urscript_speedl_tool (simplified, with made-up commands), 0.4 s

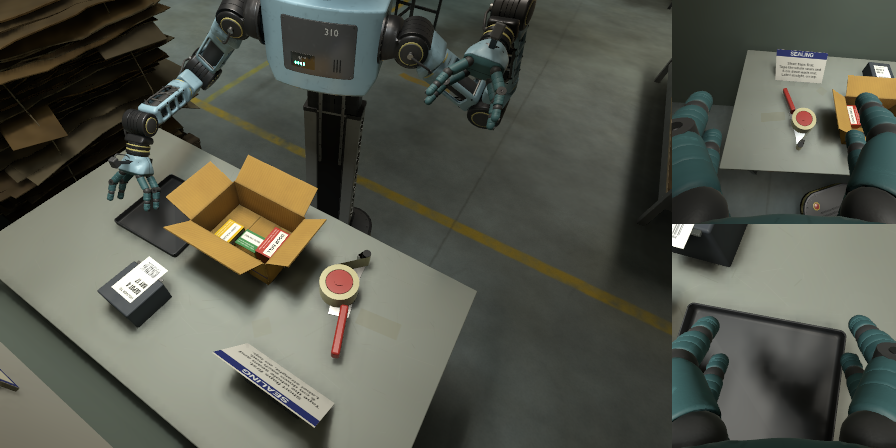R -551 801 687, -18 77 -61, -95 1 30, 105, tips 19 -60 131, 19 61 131, -19 61 131, -19 -60 131. L 263 405 612, -45 53 -72, -86 -6 50, 112, tips 19 66 131, 19 -66 131, -19 -66 131, -19 66 131. Base. Camera 914, 3 79 61, 100 -4 0

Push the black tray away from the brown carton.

right: speedl(in_tool([-0.085, -0.001, 0.098, -0.19, 0.06, 0.20]), a=5)
right: rq_move(15)
right: set_thumb([0.000, 0.000, 0.000])
right: set_index([0.000, 0.000, 0.000])
right: set_middle([0.000, 0.000, 0.000])
right: set_ring([0.000, 0.000, 0.000])
left: speedl(in_tool([0.000, -0.001, 0.000, 0.00, 0.00, 0.00]), a=5)
left: rq_move(0)
left: set_thumb([0.000, 0.000, 0.000])
left: set_index([0.000, 0.000, 0.000])
left: set_middle([0.000, 0.000, 0.000])
left: set_ring([0.000, 0.000, 0.000])
set_base([0.000, 0.000, 0.000])
